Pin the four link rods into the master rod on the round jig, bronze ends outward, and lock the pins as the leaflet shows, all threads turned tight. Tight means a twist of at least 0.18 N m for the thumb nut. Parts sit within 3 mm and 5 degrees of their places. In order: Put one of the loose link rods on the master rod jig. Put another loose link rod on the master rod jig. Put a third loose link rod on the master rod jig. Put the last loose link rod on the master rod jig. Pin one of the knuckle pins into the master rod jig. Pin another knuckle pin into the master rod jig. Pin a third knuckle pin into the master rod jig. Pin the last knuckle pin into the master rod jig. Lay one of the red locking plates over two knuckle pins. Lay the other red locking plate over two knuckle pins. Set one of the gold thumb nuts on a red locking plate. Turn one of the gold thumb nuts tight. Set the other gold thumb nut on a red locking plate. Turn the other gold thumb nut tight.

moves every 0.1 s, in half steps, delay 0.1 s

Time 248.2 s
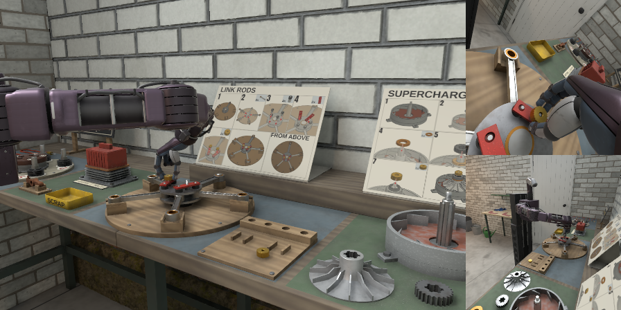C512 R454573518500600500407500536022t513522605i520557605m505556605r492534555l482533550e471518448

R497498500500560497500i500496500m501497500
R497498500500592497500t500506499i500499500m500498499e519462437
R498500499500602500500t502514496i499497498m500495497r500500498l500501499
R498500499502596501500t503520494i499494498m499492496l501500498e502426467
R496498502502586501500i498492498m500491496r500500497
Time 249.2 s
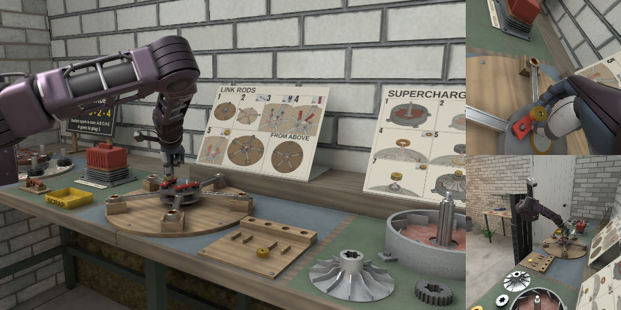C512 R454573518500600499495501600017t511524604i520555605m506554605r492534552l482533546e472498438

R496498502501614498500m499491496r500500498l500501498
R495498503501622498500e481510565
R495498503501626498500e458476593
R495498503498624499500i498492497m500492497r500501498l500501499e432440610
R496498502498624499500e410426615
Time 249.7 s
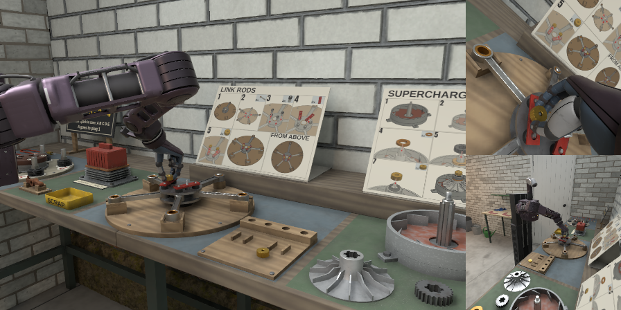C512 R454573518499600500573501568017t512524604i521555605m505554605r492534549l482534544e469503448

R497498503498624499500e399434609
R499498502500624497500e401460597
R499498502498626499500e411486582
R497498503498604499500e432500561
R496496505500562500500
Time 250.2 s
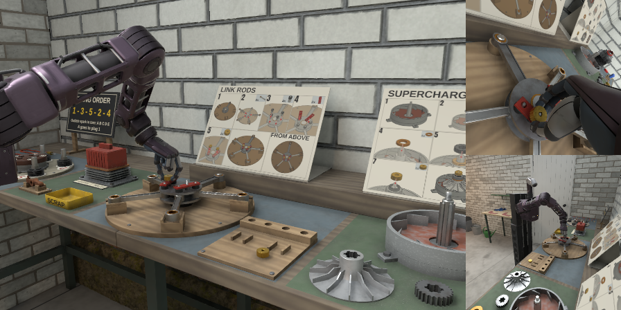C512 R454573518500600500597500475017t512523604i520554605m505553605r492535548l482535543e448490471

R497496503500524500500t505519494r500501499
hold
hold
R499498502499494502500t503511498i499496499m500496499
R499498502499482502500t500501500i500499500m500499500e509500492
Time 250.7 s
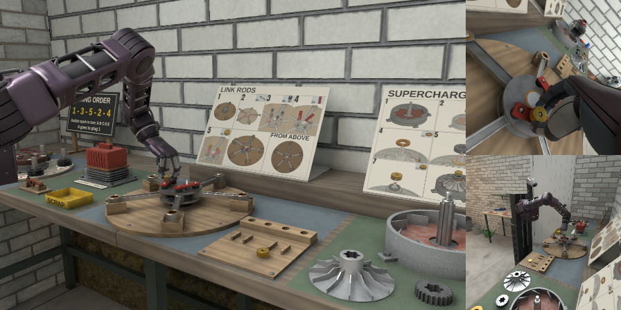C512 R454573518500600500587500450018t512523604i520554605m505553605r492535547l482535543e443491476

R500498503499446502500t500498500i500502500m500502500r500499500
R499498502500408500500t500497500i500504500m500504500
R497500500499384502500e553482440
R494500498499376502500i500502500e578506422
R496500499500376500500m500502500r500500501l500500501e591526406
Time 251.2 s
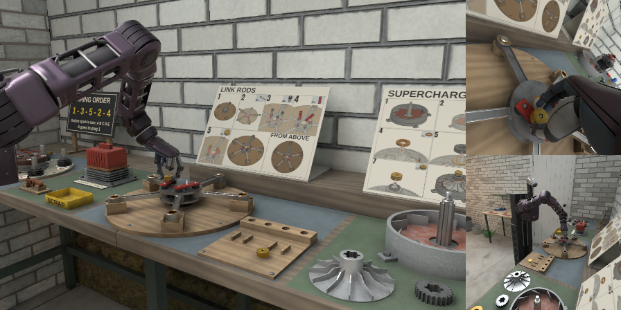C512 R454573518500600500600500499025t512520605i519558605m505557605r492535547l482535543e449487469

R497500500502376501500m500502500r500501504l500499503e595550392
R497498500500376500500i500501500r500499504e586558387
R500498500500376500500l501499505e568554395
R500498500503386500500r500498503
R500500500502394501500l500499503
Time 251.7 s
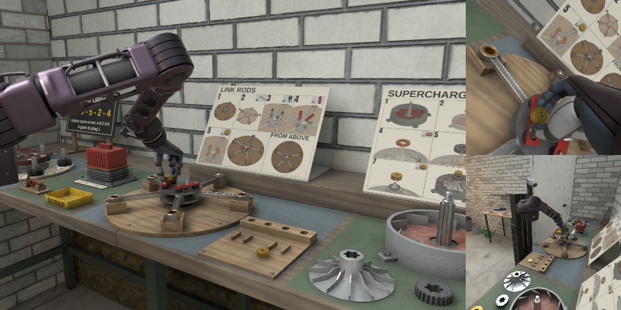C512 R454573518500600499544501590027t512519605i519559605m505559605r492534551l482533547e470498442

R499500502502406501500e500480482
R500498503500422500500t500499500r500500501l500500501e501494490
R502498504503434500500r500500501e514536483
R502500504502438501500
R502500501500430500500r500501501
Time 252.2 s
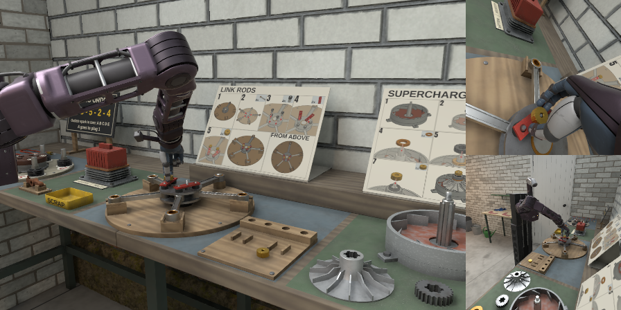C512 R454573518500600499477501597027t513519604i519559605m505559605r492533554l482533550e472501437

R498500499500418500500
R496498499500402500500
R496500499500390500500r500500501e488564551
R496498502502388501500
R496500502502422501500
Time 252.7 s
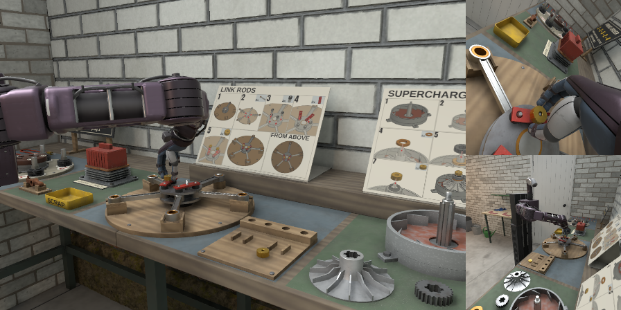C512 R454573518500600499418501557027t513519604i519559605m505559605r492533555l482533550e472518445

R496498499502462501500
hold
R497498497
hold
R499500502500502497500t500505500i500496500m500495500
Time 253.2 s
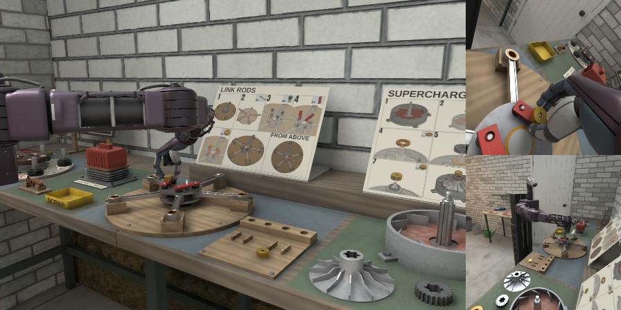C512 R454573518499600500406499534027t513519604i519559605m505559605r492533555l482533550e471520448

R499500502500506497500
R498500499498512499500t500505500m500495500
R498500499500520500500t500499500i500496500m500495500e507490485
R498500499500544500500t500501500i500500501m500499500
R498500499501578498500t501507498i500498499m500496498
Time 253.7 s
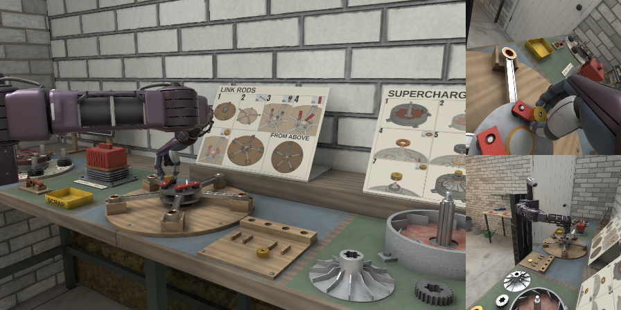C512 R454573518500600500410500543021t512521605i520555605m505554606r492533555l482533550e472518445

R498500499500602500500t502515496i499495498m500494497r500500498l500500498e518454439
R498498499500604500500t503519494i499492497m500491496
R496498502500598500500r500500497l501500498e490400487
R494498500501584498500i499491498m499490496l501500498
R496496499502570501500m499491497r500500498e473410519
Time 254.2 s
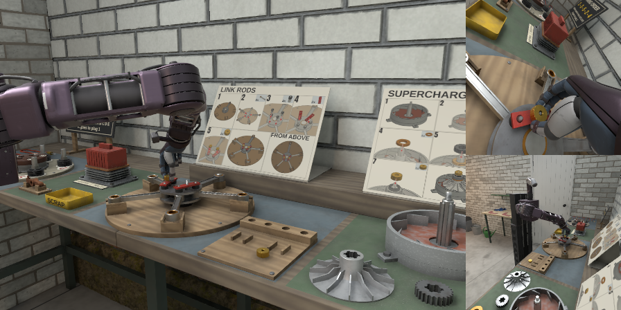C512 R454574518501600499458501591017t512524604i520555605m505554605r492533553l482533548e473506437

R494498498502562501500r500500498l500500498e488464508
R494498500499562502500r499500498l500500498e508516491
R494498500500578500500e516556493
R497498500500600500500m500491496r500500498l500500498
R496498502501618498500
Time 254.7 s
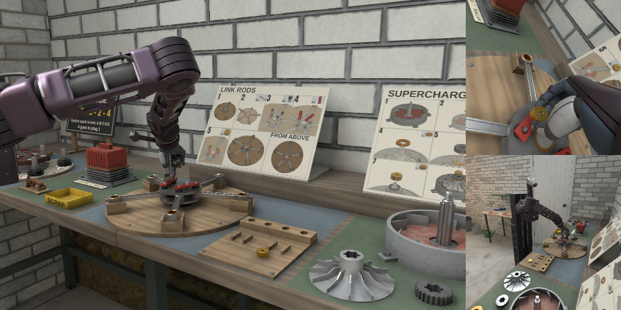C512 R454574518499600499520501598017t511524604i520555605m504554605r492533550l482533545e472502439

R496498502500624497500e473508577
R496498502500624497500e452468596
R496498502500624497500t504517495r499501499l500501499e425438612
R497498503498624499500e407430612
R499498502498624499500e395438608
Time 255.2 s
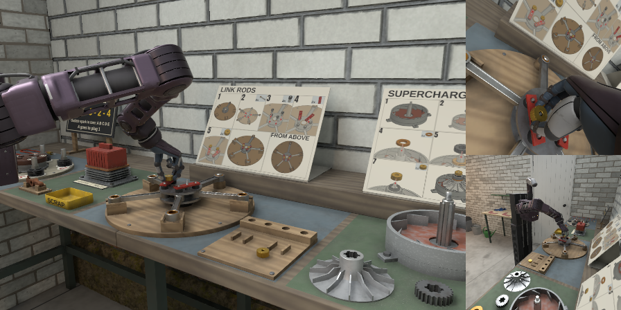C512 R454574518499600500593501537017t512524604i520555605m505553605r492534548l482534544e460495460

R499498502498624499500e400460593
R499498502500622497500m500492497r500501499l500501499e415488578
R497496503498590499500e443504551
hold
hold
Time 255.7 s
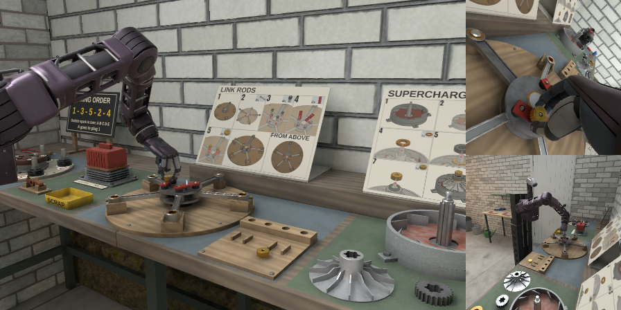C512 R454574518500600500588500452017t511523604i520554605m505553605r491535547l482535542e443491476

R499498502500502500500
Rt505518494r500501500
hold
R499498502500498500500t503511497i499495498m500495498
R499498502499492502500t500502500i500499500m500499500r500499500
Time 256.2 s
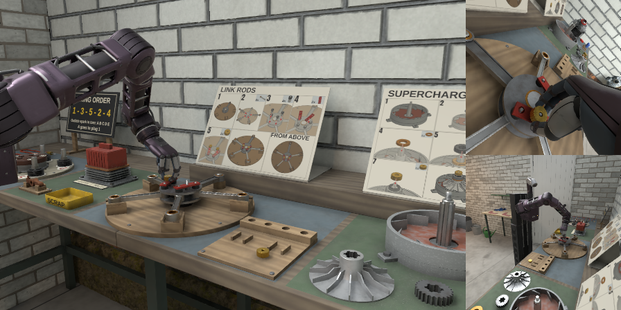C512 R454574518500600500587500450017t511523604i520554605m505553605r492535547l482535542e443491476

R499498502499472502500t500498500i500502500m500502500r500499500e516498487
R499498502497434500500t500497500i500504500m500504500
R499500502500398500500t500497500i500504500m500504500
R497500497500380500500m500503500e560486433
R495498496499376502500e581508414
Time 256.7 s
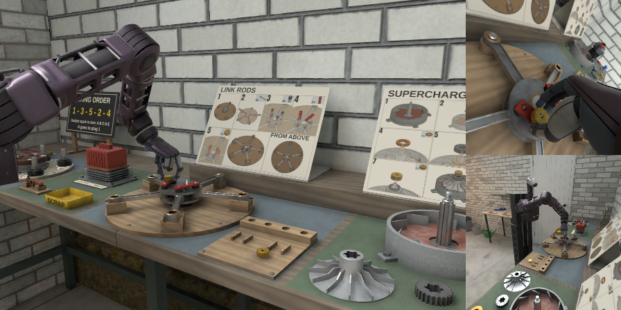C512 R454574518500600500600500495025t511519605i520558605m504557606r492535547l482535542e450487468

R496498499499376502500t501500500m500502500r500499503l500500502e593534400
R497498500502376501500l500499502e595556389
R500500500503376500500i500501500m501501500r500499506l501498505e579558392
R500500500503380500500l500499503e559550403
R500500500500388500500l501498503
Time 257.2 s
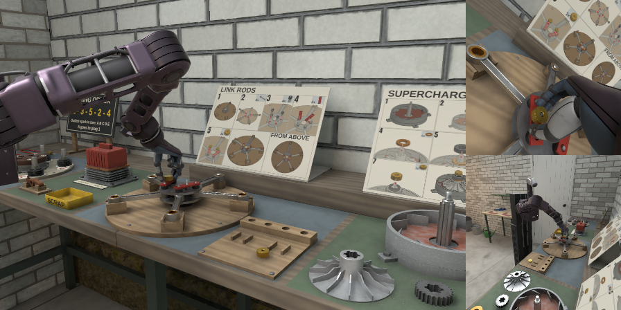C512 R454574518500600499564501577027t512519605i520559605m505560606r492533550l482534545e467495448

R498500499499396502500r500500502l500499502
R500498500500410500500t500499500l501499502e496476489
R502498504503428500500e503500490
R502498504503438500500r500501501e517544483
R500500503502440501500l500500501
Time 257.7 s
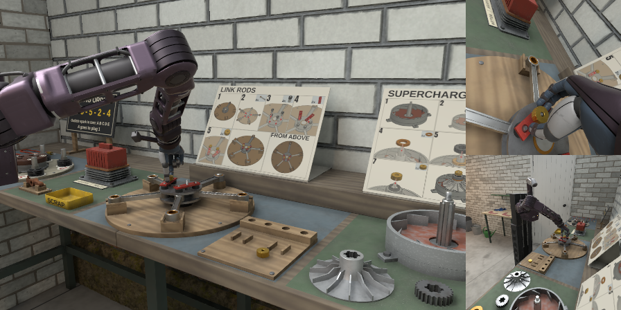C512 R454573518501600499489501599027t513520604i520560605m505559605r492533554l482532549e470495439

R500500500500428500500
R498500499500414500500
R497498500500400500500l500501501
R497500500500388500500e485560561
R496498502502392501500
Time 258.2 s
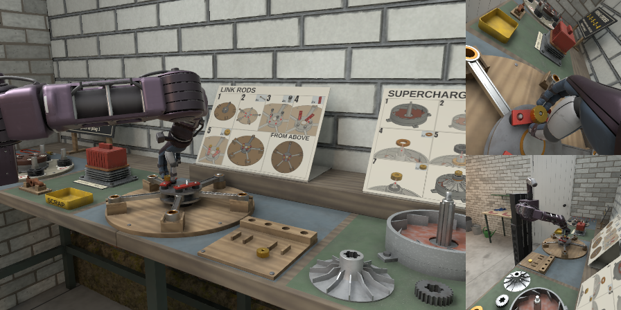C512 R454574518500600499434501575027t512519604i520560605m505559605r492534555l482532550e474514439

R494498500502428501500
hold
hold
hold
R497500500500504497500t500502500i500498500m500497500
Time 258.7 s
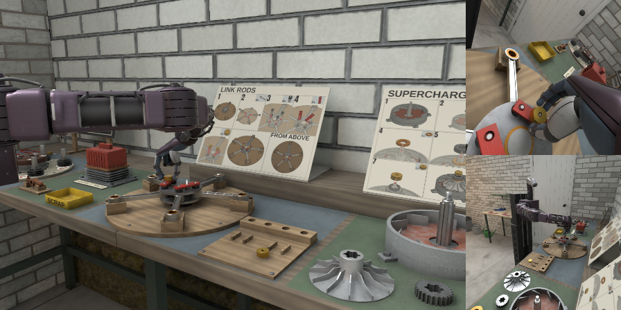C512 R454573518499600500406499534027t512519604i520560605m505559605r492534555l482533550e471519448

R497500500498510499500t500505500i500495500m500494500
R497498500500516500500
R498498499500528500500t500502500i500495500m500494500e511488478
R498500499501560498500t500499500i500495500m500499500
R498500499500592497500t501502500i500499500m500498499e519458437
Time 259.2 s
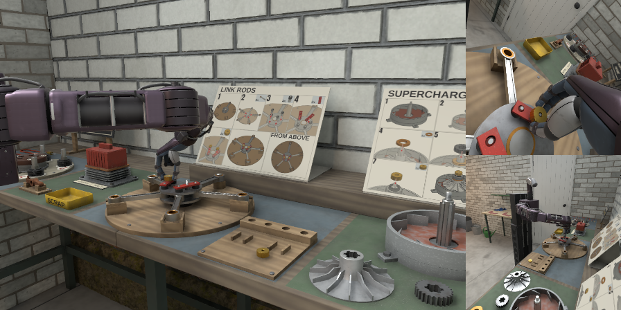C512 R454573518500600500411500546020t512521605i520555606m506555606r492534555l482533550e472517444

R498500499500606500500t502510498i499497499m500495498r500500499l500500499
R500498500500602500500t502516496i499494498m499491497r500500497l500500498e499418473
R500500503503592500500t502518494i499492497m499488495e483392499
R503500503501578498500l501500498e473396519
R502500501500566500500t501518494i499492497m499489496r500500498l501500498e479434516
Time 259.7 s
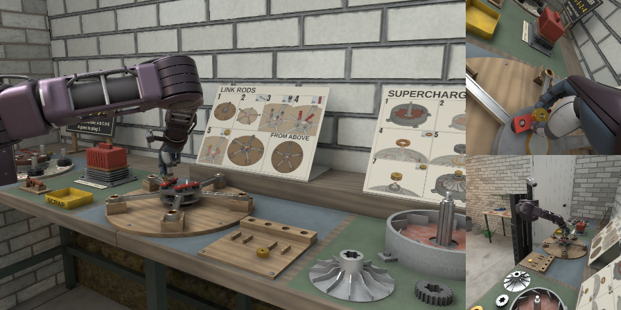C512 R453574518501600499464501593017t512524604i520553605m506555606r492534553l482533549e473503437

R500500500499560502500r500500498e496488502
R498500499500568500500r500500498l500500498e515538486
R501500498500590500500i498492498r500500498l500500498e517560496
R503500500501612498500
R503500500501622498500r500500498l500500498e483516559
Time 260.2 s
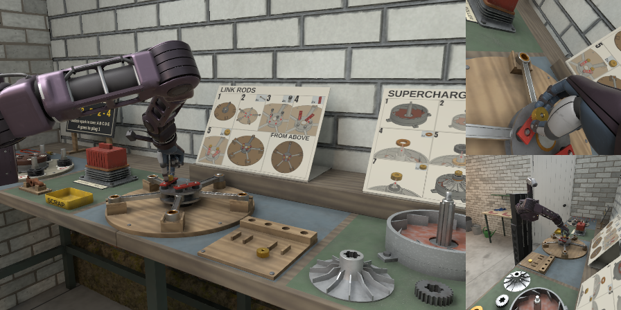C512 R453574518500600499521501598016t512525604i520553605m506556606r492534550l482533546e472501438

R500500500500624497500e463484587
R498500499498624499500t499517494r500501498l500501498e437452607
R500500497498622499500e417434613
R501500496498624499500t498516495m499491497e401432610
R501500496498624499500m499490496r499501499l500501499e394446599
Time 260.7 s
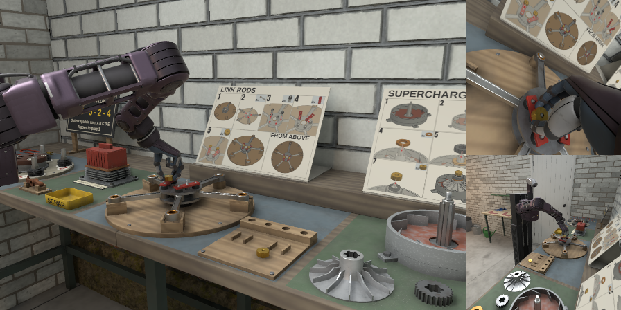C512 R454574519500600500596500527017t513524604i520552605m506555606r492535548l482534543e457494463

R500500494498624499500t499518494e407476584
R498498496500606500500e431498562
R495498496500564500500t499518494r500501500
hold
hold
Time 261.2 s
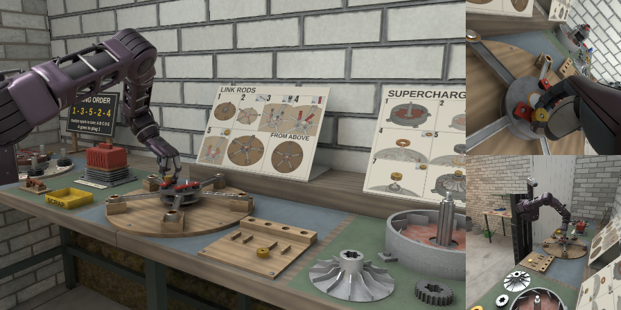C512 R454573519501600500587499451017t511524604i520552605m506555606r491536547l482535543e443491476

hold
R495500496500494503500t500511497i499496499m500494498
R497500495500482503500t500502500i500499500m500499500
R497500495499446502500t500498500i500502500m500502500
R495500496499406502500t499496500i500504500m500504500e534476458
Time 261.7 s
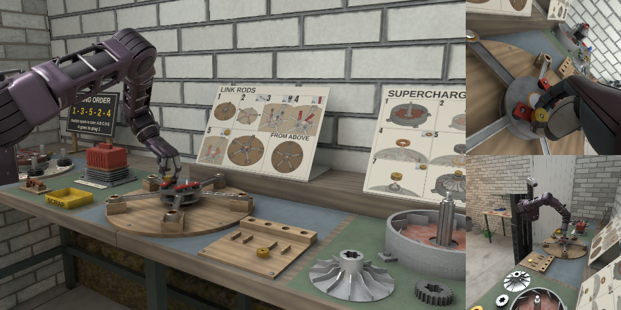C512 R454573518501600500592499462019t513522605i520553605m506555606r492536547l482535543e444490474

R495502496499382502500t498496500i500505500m500505500e559486437
R496500499500374503500m500504500e584508417
R497500500500372503500t500499500m500503500r500499501l500500501e593526403
R497500500500372503500i500502500m500501499r500498503l500499503e595550392
R496500499502374501500t501501500r500498506l501498503e585560388
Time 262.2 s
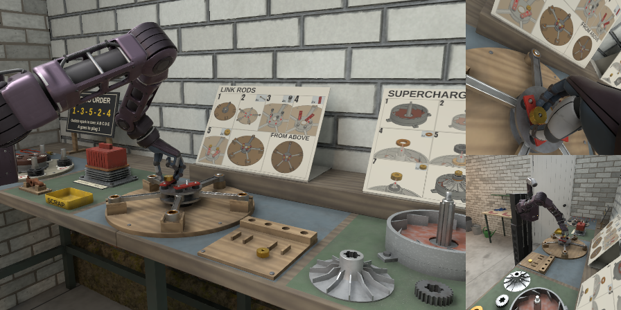C512 R454574518500600499588500548028t511518605i520558605m506561606r492535547l482535543e458490460

R496500499502376501500m499499499l500499503
R497500500502384501500t501501500i500501500r500500503e542530417
R496500499500390500500r500500502l500500501
R497500500502404501500r500500502l500500501
R499500502502422501500t499498500l500500501e499488492
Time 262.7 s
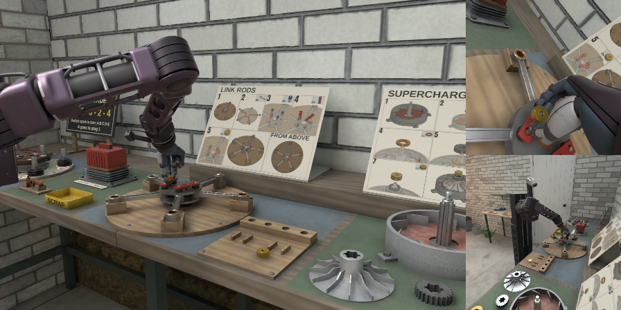C512 R454574518501600498505502600025t513522604i520559605m505560605r492534554l482533547e470496440

R500498503502434501500t499496500l500500501e512528486
R500498503502438501500l501500501
R500500500502432501500t500499500l501500501
R499500502500418500500l500500501
R496500502501406498500t500501500r500500501l500500501
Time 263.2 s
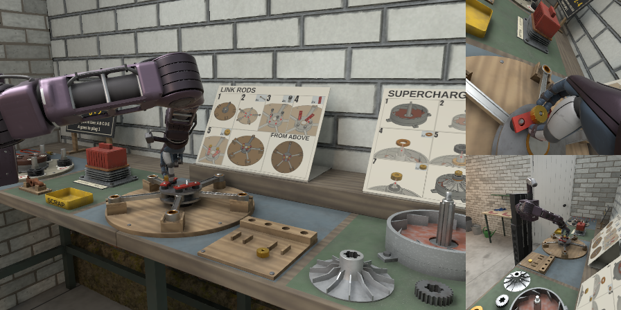C512 R454574518500600499451501587028t512518604i520559605m505560605r492534555l482533548e474509437

R496500502502390501500l500500501e488562551
R496500499502386501500
R494498500502416501500l500500501
hold
hold
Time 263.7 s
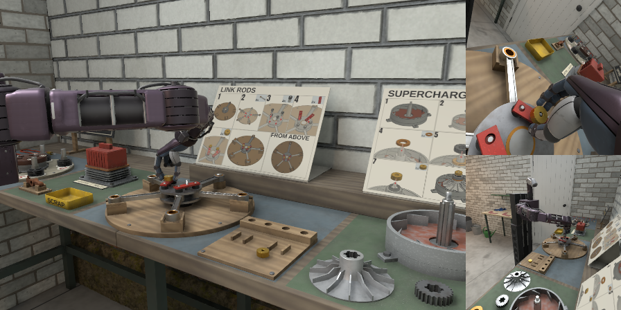C512 R454574518499600500406499535028t512519604i520559605m505560605r492534556l482533549e471519447

hold
hold
Rt500505500i500496500m500496500
hold
R498498499500498500500t500505500i500495500m500496500
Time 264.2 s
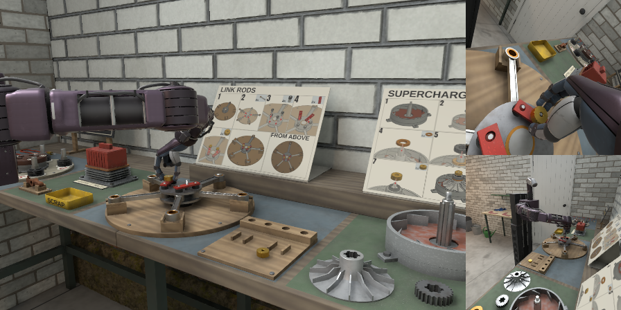C512 R454574518500600500406500535022t512522605i520557605m505557605r492534556l482533550e471519448

Rt500499500i500495500m500496500
Rt500501500i500499500m501500500
R497500500t501510498i499496499m500496499r500500499
Rt502521493i499492497m500492496r500500497l501500498
Rt503527489i498488495m499488494
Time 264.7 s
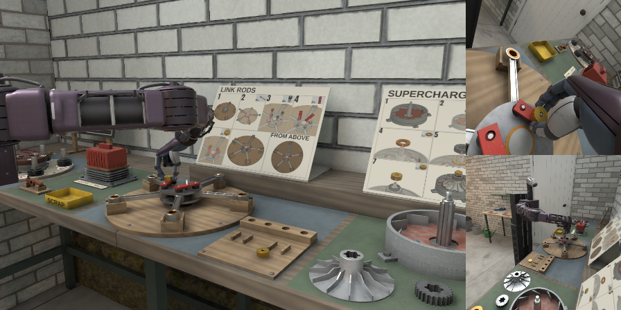C512 R454574518500600500406500534018t513524604i520555605m505555605r492534555l482533549e470519448

R497498500500510500500t503525490
R497498500500526500500t502525490i498487496m500487495r500500498l500500498
R497496500500540500500r500500498
R497496500501548498500t503525490r500500498l500500498
R499498502501550498500e511478465
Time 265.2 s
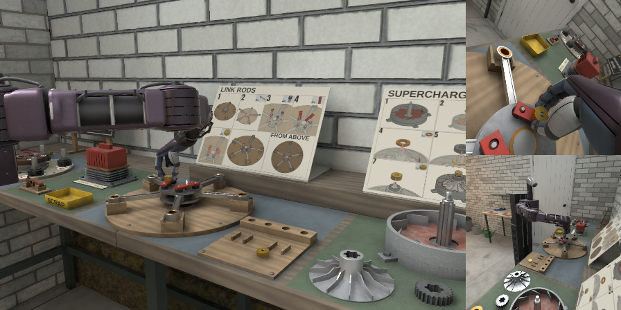C512 R454574518500600500415500553017t510525604i520553605m506556605r492534551l482533546e473518443

R499498502500552500500t506525490m498486494r500500498l500501498
R499498502500552500500
R499498502500550500500
R500498503500542500500t508525490r500501498l500501498
hold
